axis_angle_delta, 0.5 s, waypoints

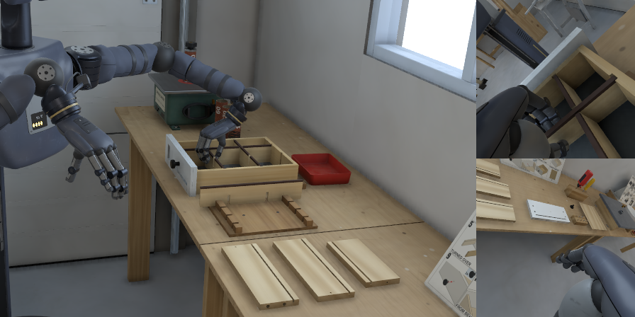R 456 -274 275, 0 0 -100, 100 0 0, 96, tips 15 -12 123, 21 106 124, 4 106 125, -13 107 122, -28 104 102. L 343 516 52, 0 -9 -100, 79 62 -6, 17, tips 15 -30 124, 21 -62 125, 3 -62 125, -12 -63 122, -29 -64 109. Camera 1147 -1306 799, -34 87 -35, 92 39 7

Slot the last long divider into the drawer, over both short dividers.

right position: 0.0 0.0 0.0
left position: 0.6 -0.5 5.3; rotation: 0.16 0.01 0.99 3.0; gripper: 1.8; thumb: 0.0 0.0 0.0; index: 0.0 -0.1 0.0; middle: 0.0 0.0 0.0; ring: 0.0 0.0 0.0; little: 0.1 -0.2 0.0
